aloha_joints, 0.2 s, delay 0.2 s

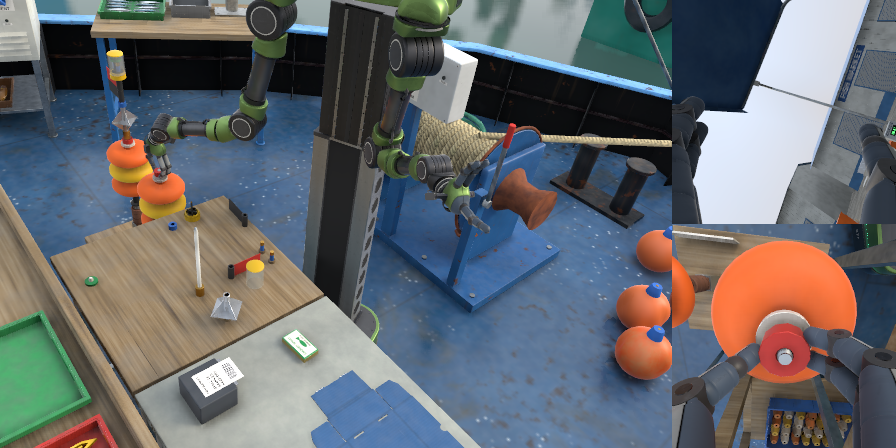R joints 84 6 72 -21 -42 -149, 102 -685 875, -2 2 -100, 25 97 1, 33, tips 0 -26 145, 12 24 146, -12 23 146. L joints 44 -20 141 1 -35 -1, 403 523 1431, 59 55 59, 43 40 -81, 126, tips 0 75 145, 12 -74 147, -12 -74 147. Torso joints 838. Base. Camera 1544 608 2178, -73 -28 -63, -42 90 10
[0.760, -0.353, 2.460, 0.013, -0.608, -0.012, 1.00, 0.000, 0.075, 0.145, 0.012, -0.074, 0.147, -0.012, -0.074, 0.147, 1.463, 0.100, 1.250, -0.369, -0.733, -2.592, 0.26, 0.000, -0.026, 0.145, 0.012, 0.024, 0.146, -0.012, 0.023, 0.146, 0.838, 0.000, 0.000, 0.000]

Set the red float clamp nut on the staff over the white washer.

[0.758, -0.354, 2.461, 0.010, -0.608, -0.009, 1.00, 0.000, 0.075, 0.145, 0.012, -0.074, 0.147, -0.012, -0.074, 0.147, 1.464, 0.107, 1.225, -0.376, -0.715, -2.584, 0.14, 0.000, -0.011, 0.140, 0.012, 0.011, 0.141, -0.012, 0.013, 0.143, 0.838, 0.000, 0.000, 0.000]
